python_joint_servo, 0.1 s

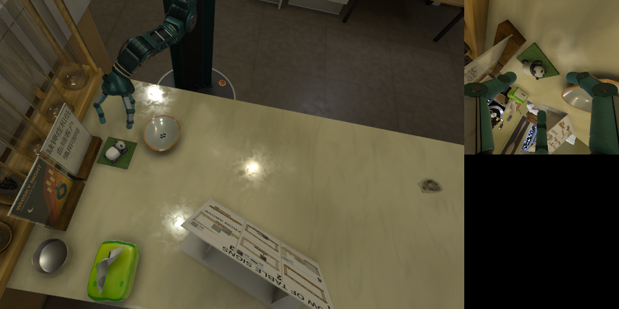R joints 38 9 101 -24 -53 -108, 495 -316 850, 63 -16 -76, 5 99 -16, 94, tips 0 -56 152, 48 28 153, -48 27 153. Torso joints 654. Base. Camera 1019 -119 1673, -37 17 -91, 20 97 10
arm.servo_j([0.655, 0.155, 1.771, -0.417, -0.931, -1.892])
arm.gripper.move(0.094)
arm.move_thumb(0.000, -0.056, 0.152)
arm.move_index(0.048, 0.028, 0.153)
arm.move_middle(-0.048, 0.027, 0.153)
torso.move(0.654)
base.move(0.000, 0.000, 0.000)

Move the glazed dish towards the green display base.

arm.servo_j([0.537, 0.205, 1.800, -0.414, -1.120, -2.117])
arm.gripper.move(0.110)
arm.move_thumb(0.000, -0.064, 0.152)
arm.move_index(0.054, 0.031, 0.152)
arm.move_middle(-0.055, 0.032, 0.153)
